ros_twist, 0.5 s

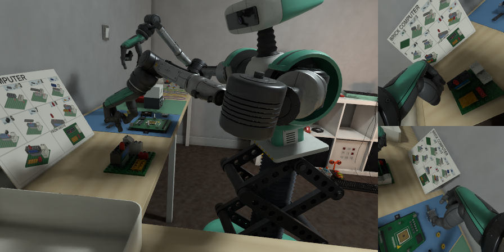R 561 -306 286, -1 0 -100, 91 42 -1, 25, tips 15 19 124, 15 74 125, 6 44 74, -10 40 66, -21 39 60. L 560 86 136, 0 0 -100, -96 27 0, 0, tips 21 -44 80, 17 -48 124, 6 -44 74, -10 -40 66, -22 -38 60. Base. Camera 464 778 379, -15 -94 -31, -99 14 6

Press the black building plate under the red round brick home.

right_twist: {linear: {x: 0.000, y: 0.000, z: 0.000}, angular: {x: 0.00, y: 0.00, z: 0.00}}
right_gripper: {position: 0.024}
right_thumb: {thumb_x: 0.000, thumb_y: 0.000, thumb_z: 0.000}
right_index: {index_x: 0.000, index_y: 0.000, index_z: 0.000}
right_middle: {middle_x: 0.000, middle_y: 0.000, middle_z: 0.000}
right_ring: {ring_x: 0.000, ring_y: 0.000, ring_z: 0.000}
right_little: {little_x: 0.000, little_y: 0.000, little_z: 0.000}
left_twist: {linear: {x: 0.001, y: 0.212, z: 0.008}, angular: {x: 0.01, y: 0.00, z: 0.00}}
left_gripper: {position: 0.000}
left_thumb: {thumb_x: 0.000, thumb_y: 0.000, thumb_z: 0.000}
left_index: {index_x: 0.000, index_y: 0.000, index_z: 0.000}
left_middle: {middle_x: 0.000, middle_y: 0.000, middle_z: 0.000}
left_ring: {ring_x: 0.000, ring_y: 0.000, ring_z: 0.000}
left_little: {little_x: 0.000, little_y: 0.000, little_z: 0.000}
cmd_vel: {linear: {x: 0.000, y: 0.000}, angular: {z: 0.000}}
